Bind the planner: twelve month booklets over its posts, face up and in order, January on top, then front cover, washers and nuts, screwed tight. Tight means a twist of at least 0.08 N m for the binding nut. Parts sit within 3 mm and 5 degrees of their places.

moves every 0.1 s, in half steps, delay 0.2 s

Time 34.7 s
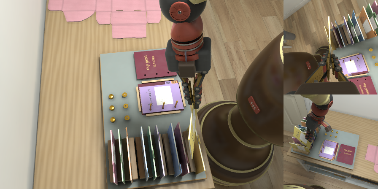C564 R535636312528591469408535520003e586494335

R497510534484524478500
R499510533483524479500
R500512532483526479500
R499514533483526479500
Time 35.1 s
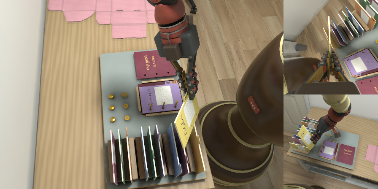C564 R534639319534582454419550529003e578499342

R499516533482524477500
R499516533482524477500
R498518531483524479500
R500518530484524478500
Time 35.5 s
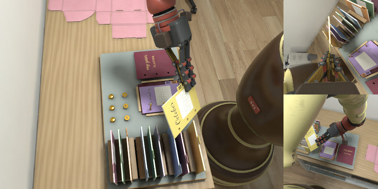C564 R533643327537566435437569535003e567511356

R500518530484524478500
R498520531483524479500
R498522531483524479500
R498524531483526479500
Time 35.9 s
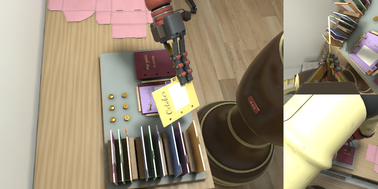C564 R533647334533551421456583535003e561522368

R498524531483526479500
R500524530482524477500
R498526531483524479500
R498530531484524478500
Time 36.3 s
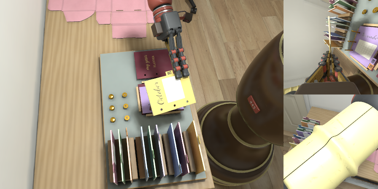C564 R531653341525535410477593530003e558536380

R497536529484524478500
R499544524486520482500
R502546514492512490500
R502540504
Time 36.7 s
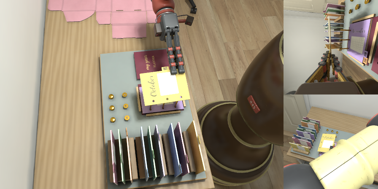C564 R531660347514522404495598522003e557547389

R502522499
R503506497
Re489502509
hold
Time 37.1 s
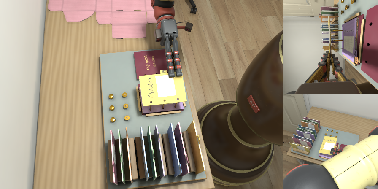C564 R530668349512519403498598519003e556557393

hold
R502504499
R504510498
R503514497
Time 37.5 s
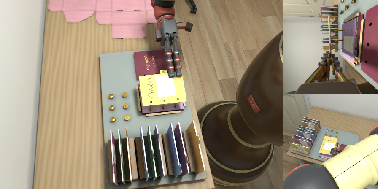C564 R530668349512520403498598519003e556557394

R503516497
R504516498
R504514498500502500500
R502506499
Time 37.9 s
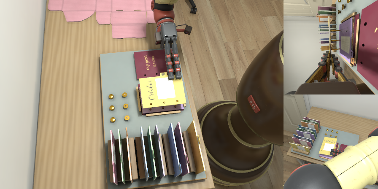C564 R531672348512519403498598519003e555561394

hold
hold
hold
hold
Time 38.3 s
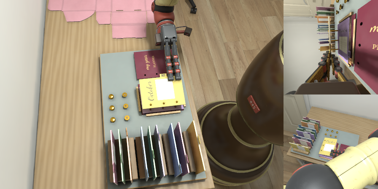C564 R531673349511519403499598519003e555562394

hold
R505496496
hold
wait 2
R502512499
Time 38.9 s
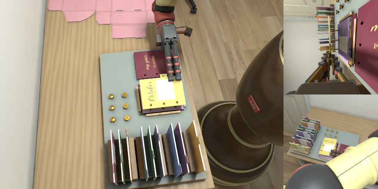C564 R531673348511519402499598519003e555561394

R502526499
R502534499
R502532499503500501510
R502520499503500501503
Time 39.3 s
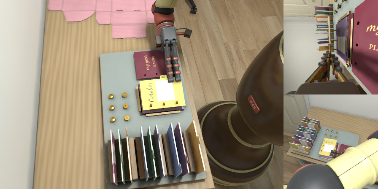C564 R531676348511519402499598519003e554565395

R504506498
hold
hold
hold
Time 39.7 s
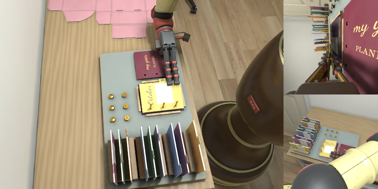C564 R531682348511520403499598520006e553569395

hold
hold
hold
R500494515
R498488531
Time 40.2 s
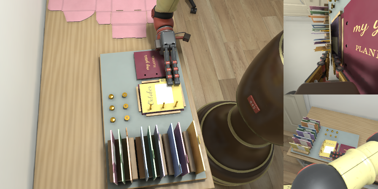C564 R531682348511520403498598520008e554569395

R497478534502496504500
R494470522505492507500
R492464490512484512500
R489462459517478519500
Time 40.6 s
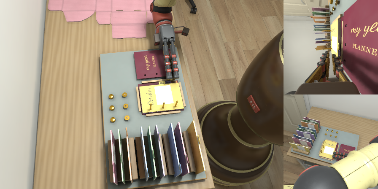C564 R530678355513522403496598521008e555566397

R488462444518474523500
R490464446519474525500
R490464450519474525500
R490466450518474523500
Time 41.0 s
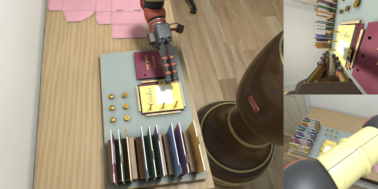C564 R527672346524535409479593530008e552555388

R489468448518474523500
R489468448518474523500
R489468448518474523500
R489472448518474523500
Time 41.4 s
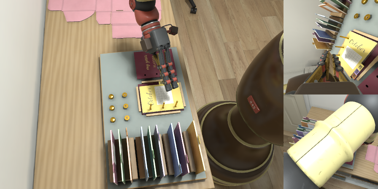C564 R524664334534554423454581537008e552536368

R487472447516474524500
R489474448516474524500
R489474448519474525500
R489476448519474525500
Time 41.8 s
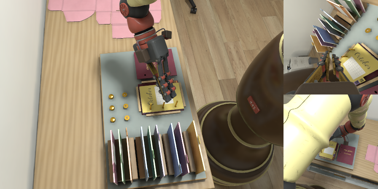C564 R521660324537568436436568535008e554527357

R487476447518476523500
R487480449518476523500
R487482449519474525500
R489482448518474523500
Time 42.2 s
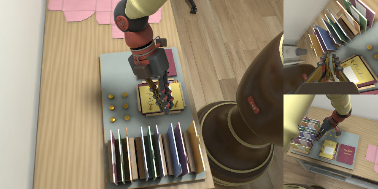C564 R518655311533583456417548529008e560515339

R487482449518474523500
R486484450517474525500
R487486449517476525500
R487488449518476523500
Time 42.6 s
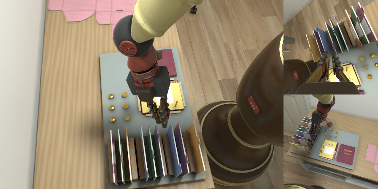C564 R515652300524594474406529516008e567508327

R487488449518474523500
R486490450518474523500
R486496452516476524500
R488502455516478522500
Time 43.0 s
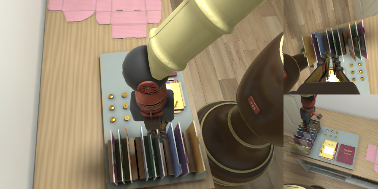C564 R511651289511599491401511500008e573505316

R495520472511484515500
R498532490
R499524503
R500506504
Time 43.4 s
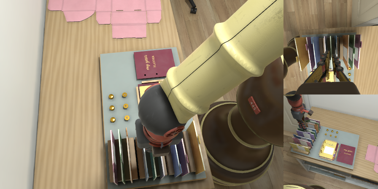C564 R510655282501600501401501489008e574507309

R503498503
hold
hold
hold
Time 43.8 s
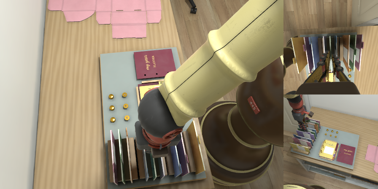C564 R509656282501600500401501489008e573507309

R500498504
hold
R500496504
R502496504
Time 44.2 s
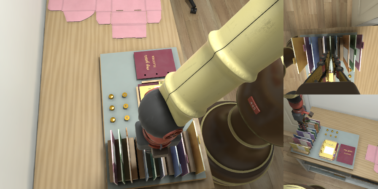C564 R509656282501600500401501489008e573507309

hold
hold
R501514502
R502530504
R502538504
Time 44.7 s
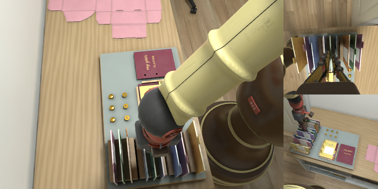C564 R509657282501600500401501489008e572508309

R501532502501500502492
R503518501
R503502501
hold
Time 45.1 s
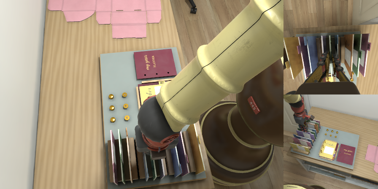C564 R509665282501600501401501489008e569512307

R502498504
hold
hold
hold
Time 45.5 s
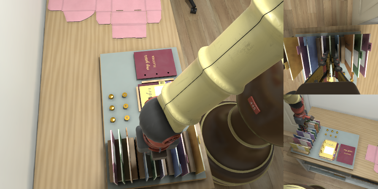C564 R509665283500600501401500489003e569512307

hold
R501474502
R501448502
R502418504
R503404503
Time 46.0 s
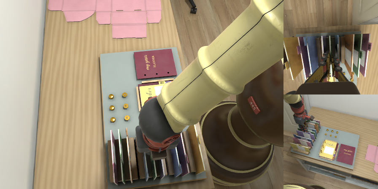C564 R509664283500600501401501489003e570511307

R501392502499500498500
R502394506498502496500
R503410518494508490500
R505436533487516484500
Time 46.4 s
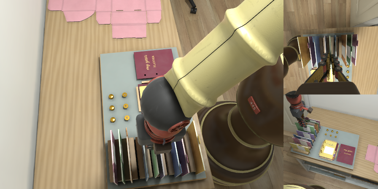C564 R509644283500600500401500489003e579501311

R505468543483522479500
R507490547481524475500
R508504546483526475500
R508506544484526476500
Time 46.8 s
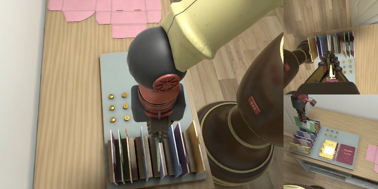C564 R510630289512599489401512502003e581496320

R510506546482524477500
R510506546482524477500
R508510546482526477500
R508510544482526477500
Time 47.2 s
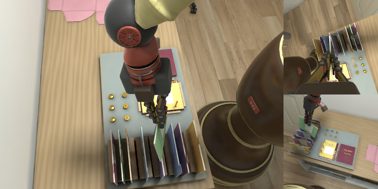C564 R512632299525593473406531517003e574500329

R508512544482524477500
R508514544482524477500
R509516544482524477500
R509516544483524479500
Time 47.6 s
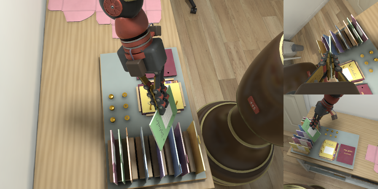C564 R513635308534583455418549529003e566506339

R507516543484524478500
R507518543484524476500
R507520543482526477500
R509522542482526477500
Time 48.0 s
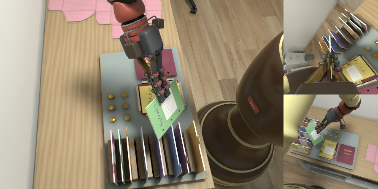C564 R514639318537570438433566535003e560515350

R509524542483524479500
R508524540483524479500
R508526540482526477500
R509526542482524477500
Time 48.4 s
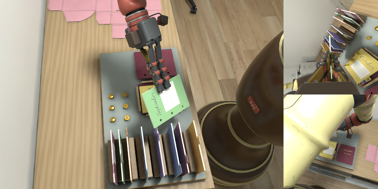C564 R516644326535556425450579536003e556523360

R509528542482524477500
R506530541483526479500
R508532540484526478500
R508532540484524478500
